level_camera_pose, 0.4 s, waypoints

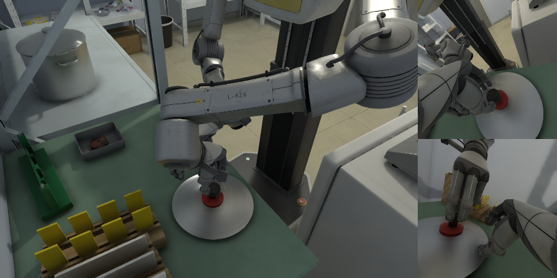R -49 589 529, -16 81 -56, -73 -48 -49, 61, tips 12 13 134, 25 90 136, 6 89 135, -11 90 131. L 6 555 467, 0 100 -1, -44 -1 -90, 37, tips 14 -22 133, 26 -76 136, 6 -76 135, -11 -47 60. Base. Camera 1476, 0 66 75, 100 0 0
R488647382484581444427452451061t500500500i500500500m500500500r500500500 L502639367500600499456499410037t500500500i500500500m500500500r500500500 B500500500

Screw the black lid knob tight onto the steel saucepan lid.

R488648382483581444428451451069t499491500 L502637366501600499546499411047t499503500i500494500m500494500r500503510
